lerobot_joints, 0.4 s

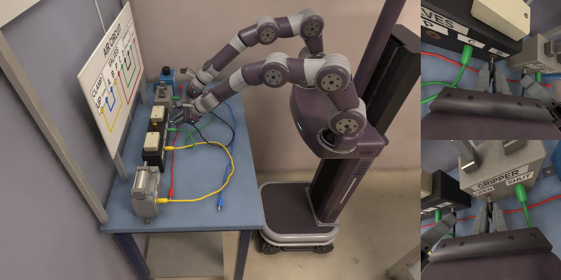R joints 1 19 66 49 79 11 111, 646 -159 58, 68 18 -71, 0 -97 -25, 14. L joints -21 32 52 50 87 0 123, 648 -40 57, 68 -26 -69, 1 -93 37, 14. Torso joints 681. Base. Camera 498 835 787, 1 -72 -70, -100 1 -2
{"right_j1.pos": 1.2, "right_j2.pos": 19.3, "right_j3.pos": 66.0, "right_j4.pos": 48.8, "right_j5.pos": 78.9, "right_j6.pos": 11.3, "right_j7.pos": 110.5, "right_grip.pos": 14, "left_j1.pos": -21.3, "left_j2.pos": 31.7, "left_j3.pos": 51.8, "left_j4.pos": 49.6, "left_j5.pos": 86.9, "left_j6.pos": -0.1, "left_j7.pos": 123.4, "left_grip.pos": 15, "t1.pos": 680.6, "forward.pos": 0.0, "left.pos": 0.0, "turn_left.pos": 0.0}

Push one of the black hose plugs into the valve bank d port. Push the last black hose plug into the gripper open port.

{"right_j1.pos": 1.1, "right_j2.pos": 21.5, "right_j3.pos": 64.2, "right_j4.pos": 48.0, "right_j5.pos": 78.6, "right_j6.pos": 11.2, "right_j7.pos": 110.9, "right_grip.pos": 0, "left_j1.pos": -21.1, "left_j2.pos": 34.6, "left_j3.pos": 47.6, "left_j4.pos": 50.9, "left_j5.pos": 86.9, "left_j6.pos": 0.1, "left_j7.pos": 123.3, "left_grip.pos": 1, "t1.pos": 680.6, "forward.pos": 0.2, "left.pos": 0.0, "turn_left.pos": 0.0}
